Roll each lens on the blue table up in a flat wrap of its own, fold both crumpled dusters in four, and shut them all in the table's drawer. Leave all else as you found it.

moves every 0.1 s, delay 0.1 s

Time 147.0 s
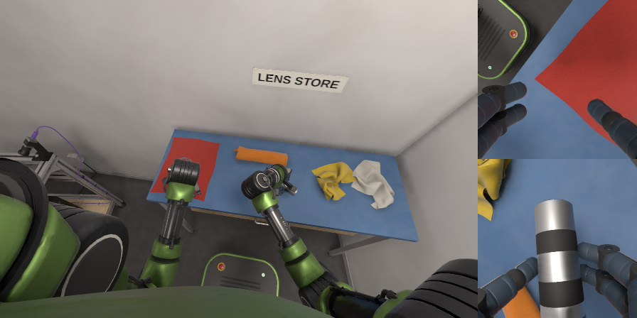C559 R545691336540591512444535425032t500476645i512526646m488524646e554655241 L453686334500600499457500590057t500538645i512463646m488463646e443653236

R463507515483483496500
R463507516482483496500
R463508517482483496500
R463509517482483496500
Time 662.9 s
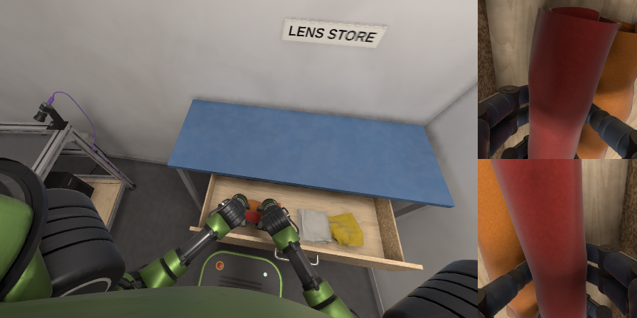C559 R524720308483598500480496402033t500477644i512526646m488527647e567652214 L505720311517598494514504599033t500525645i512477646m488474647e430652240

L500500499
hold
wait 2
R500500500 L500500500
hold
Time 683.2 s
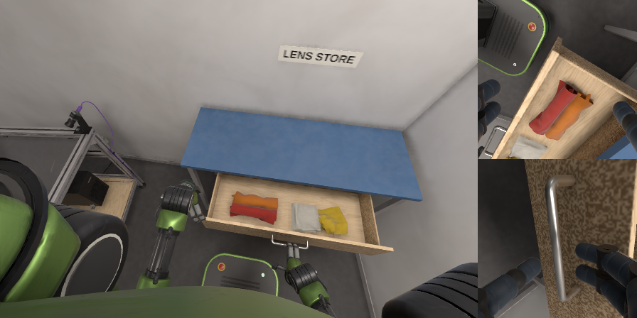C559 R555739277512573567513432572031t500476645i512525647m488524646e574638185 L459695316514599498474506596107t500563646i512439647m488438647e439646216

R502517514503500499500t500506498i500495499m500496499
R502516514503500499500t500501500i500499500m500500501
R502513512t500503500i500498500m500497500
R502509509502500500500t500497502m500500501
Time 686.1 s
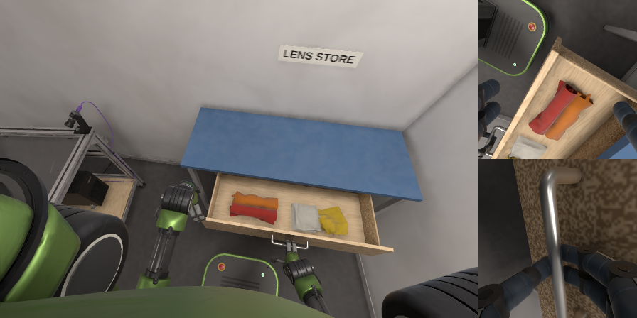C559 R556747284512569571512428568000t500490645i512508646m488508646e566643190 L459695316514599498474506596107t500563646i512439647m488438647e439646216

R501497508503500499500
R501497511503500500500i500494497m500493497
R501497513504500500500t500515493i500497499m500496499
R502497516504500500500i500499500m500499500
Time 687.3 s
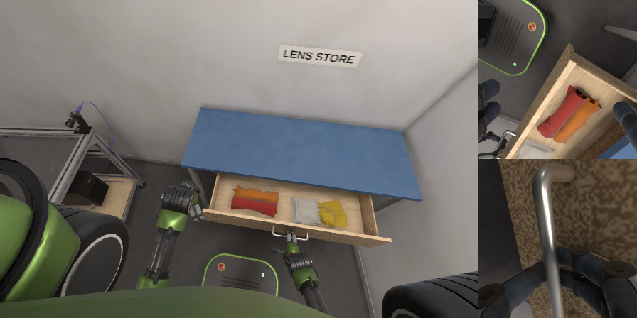C559 R558747296514560579510420559000t500492644i512501643m488501643e562646196 L459695316514599498474506596107t500563646i512439647m488438647e439646216

R502497517504500500500
R502497515504500499500
R501497514t500514493m500496498
R501497512503499499500
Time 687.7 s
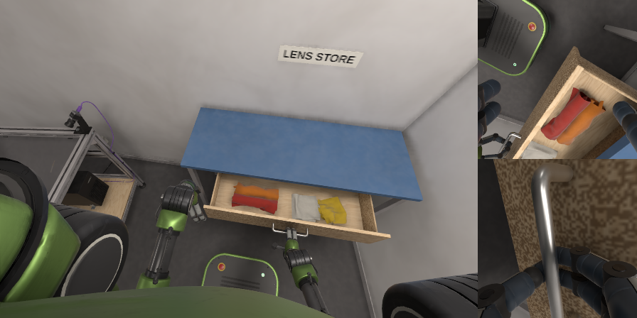C559 R559747301514557581510418556000t500492644i512501643m488501643e560647198 L459695316514599498474506596107t500563646i512439647m488438647e439646216

R501497510
R501497507502500500500
R500497506i500496499
R500497504
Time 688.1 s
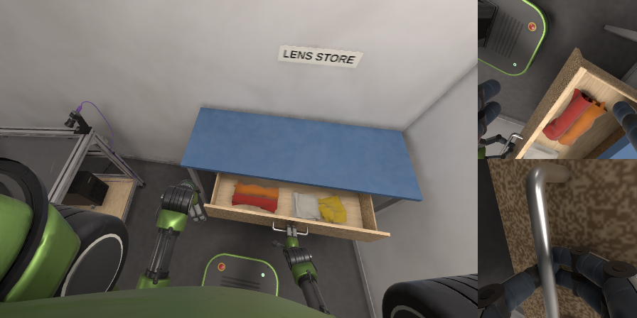C559 R559747303514555582509416554000t500493644i512501643m488501643e559648200 L459695316514599498474506596107t500563646i512439647m488438647e439646216

hold
Ri500497498
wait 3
R500497502
R500497504
R500497506501500500500
R501497508
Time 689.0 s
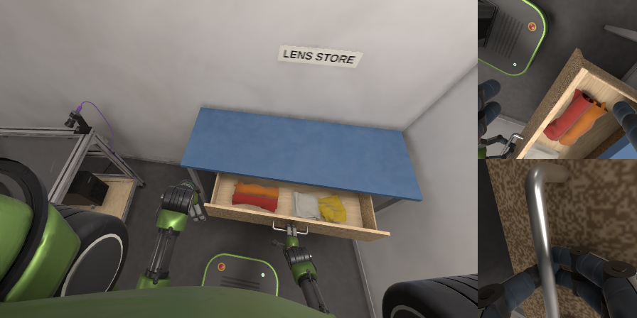C559 R560747304514554583510416554000t500493644i512501643m488501643e559648201 L459695316514599498474506596107t500563646i512439647m488438647e439646216

R501497509502500500500
R501497511503500499500
R501497512
R502497514503500499500
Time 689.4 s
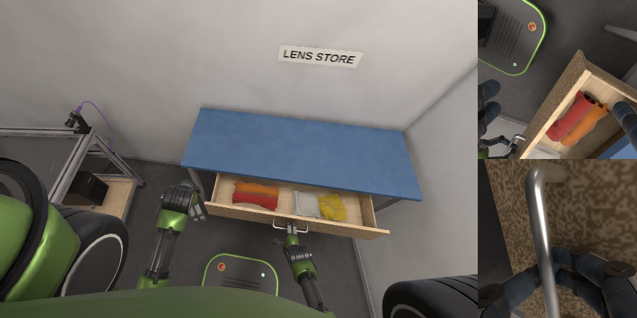C559 R560747306514553584509415552000t500493644i512501643m488501643e559649202 L459695316514599498474506596107t500563646i512439647m488438647e439646216

R502498515504500500500
R502498517504500500500
R502498518505500499500
R503498520505500499500t500513494
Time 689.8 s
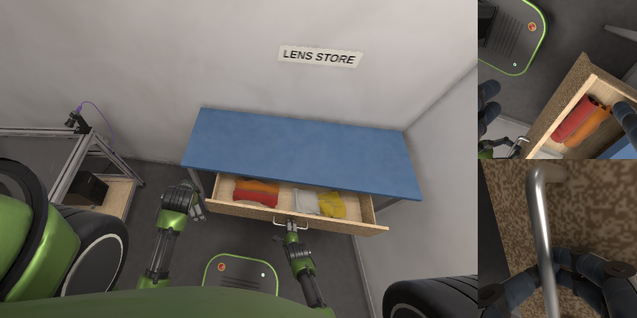C559 R561747310515549586509413549000t500493644i512501643m488501643e558650205 L459695316514599498474506596107t500563646i512439647m488438647e439646216

R503498521505500499500t500508497i500501500m500500501
R503498522505500499500t500501500i500505502m500505502
R503498522505500499500i500505502m500505502
R503499523505500499500t500506498i500502502m500501501
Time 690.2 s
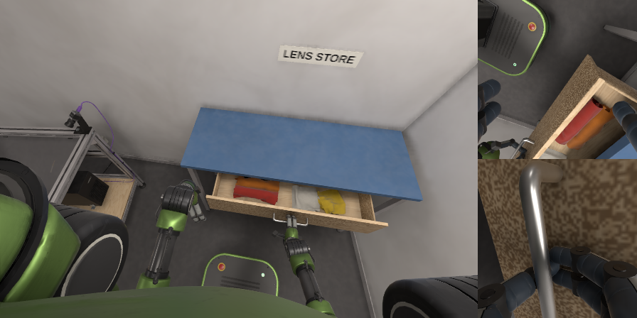C559 R562747316515545588508410544000t500493644i512502643m488501643e557651209 L459695316514599498474506596107t500563646i512439647m488438647e439646216

R504499524506500499500t500512494i500497499m500496498
R504499524506500499500t500514493i500495498m500495498
R504499524506500499500
R504499524506500499500
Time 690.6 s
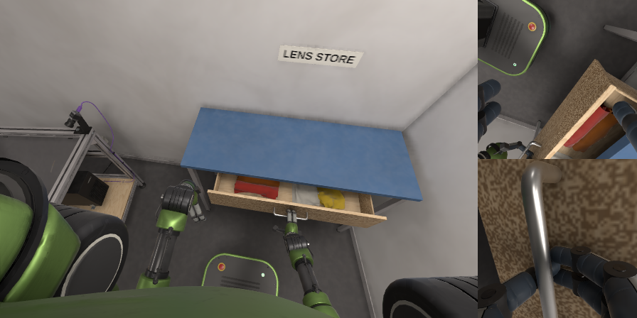C559 R563747323516539591506408538000t500494644i512501643m488501643e557653214 L459695316514599498474506596107t500563646i512439647m488438647e439646216

R504499524506500499500
R504500524506500499500
R504500524506500499500
R504500524506500499500m500495498
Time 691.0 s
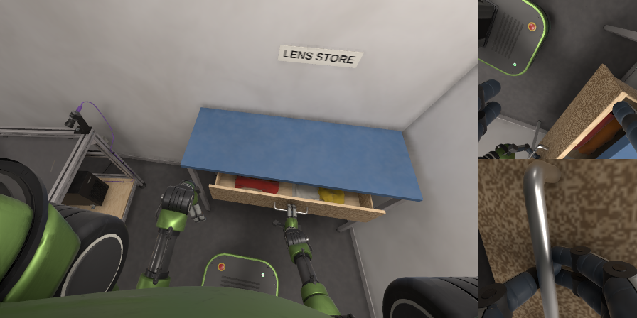C559 R564747330516533593505405532000t500495643i512501643m488501643e556654220 L459695316514599498474506596107t500563646i512439647m488438647e439646216

R504499523505500499500
R504500522505500500500
R503500521505500500500
R503500521504500499500
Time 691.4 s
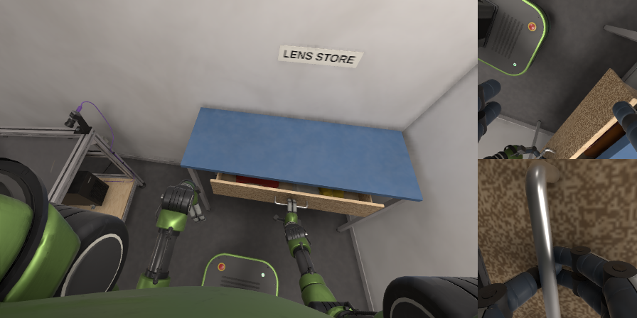C559 R565747337516527595504404526000t500495643i512502643m488501644e556655227 L459695316514599498474506596107t500563646i512439647m488438647e439646216

R503500520503500499500
R503499519
R503500517502500500500
R503499515
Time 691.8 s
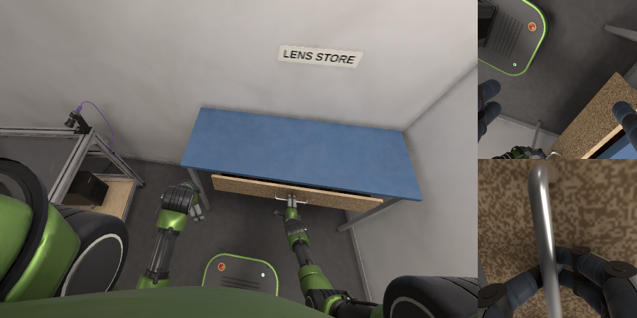C559 R566747343516523596504403523000t500496643i512502643m488501644e556655234 L459695316514599498474506596107t500563646i512439647m488438647e439646216

R502500514t500509496i500497499m500497498
R502499512t500503499i500502501m500501500
R502500511t500498501i500505502m500505502
R502500509
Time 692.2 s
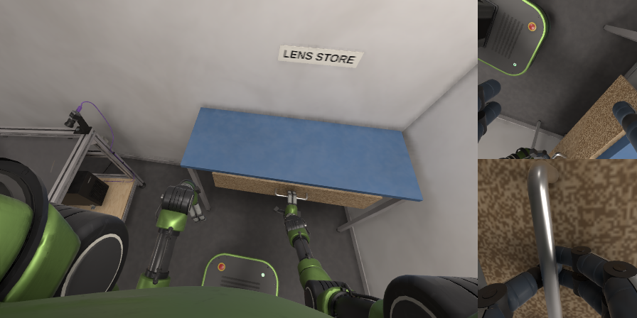C559 R567747348516522596504402521000t500495643i512502644m488502644e556655238 L459695316514599498474506596107t500563646i512439647m488438647e439646216

R501500507t500504498i500500501m500499500
R501500505t500511495i500495498m500494498
R500500503t500513494i500493497m500493497
hold
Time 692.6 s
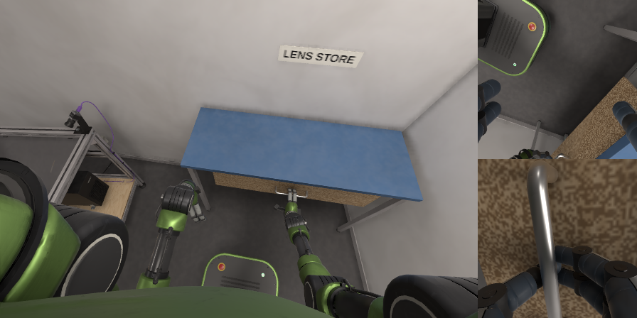C559 R567747350516521596504402521000t500495643i512503644m488503644e556655241 L459695316514599498474506596107t500563646i512439647m488438647e439646216

hold
hold
R500499501
R500499502
R501499504
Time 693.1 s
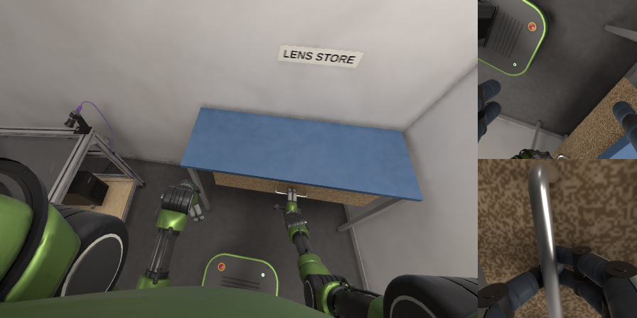C559 R567747351516522596504402521000t500497643i512503644m488502644e556655241 L459695316514599498474506596107t500563646i512439647m488438647e439646216

R501499506499500500500
R501499507
R501499507
R501499507499500500500
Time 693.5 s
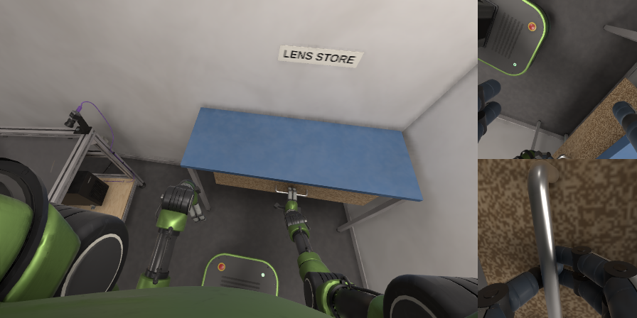C559 R568747352516522596504403522000t500497643i512503644m488502644e556655242 L459695316514599498474506596107t500563646i512439647m488438647e439646216

R501499506498500500500
R501499506
R501499506
R501500507499500500500
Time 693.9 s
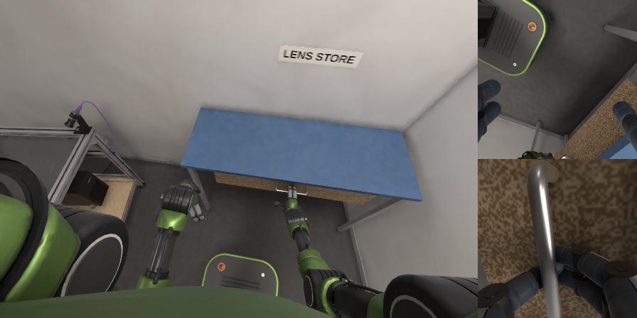C559 R568747354516524596504403523000t500497643i512503644m488502644e557655244 L459695316514599498474506596107t500563646i512439647m488438647e439646216

R501500506
R501500505
R501500504
hold
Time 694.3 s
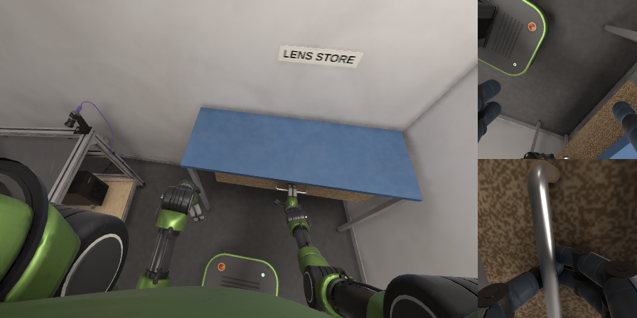C559 R568747356516524596504403524000t500497643i512503644m488502644e557655246 L459695316514599498474506596107t500563646i512439647m488438647e439646216

hold
hold
R500499500
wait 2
R500499501
hold
R501499503
